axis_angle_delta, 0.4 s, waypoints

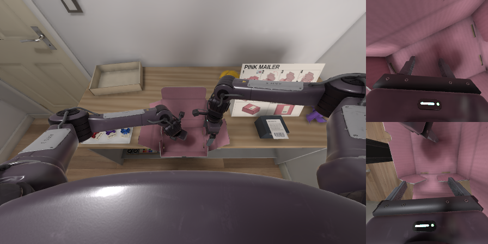R 397 -125 944, -19 10 -98, 98 3 -18, 110. L 427 20 861, 25 -14 -96, -49 -87 0, 62. Base. Head 0 60. Camera 117 1 1553, 50 0 -87, 0 -100 0

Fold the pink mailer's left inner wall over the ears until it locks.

right position: -0.8 -0.1 -1.4; rotation: 0.00 -1.00 -0.06 6.3; gripper: 11.0
left position: -0.2 0.2 -1.4; rotation: 0.48 0.85 -0.21 0.7
base: 0.0 0.0 0.0
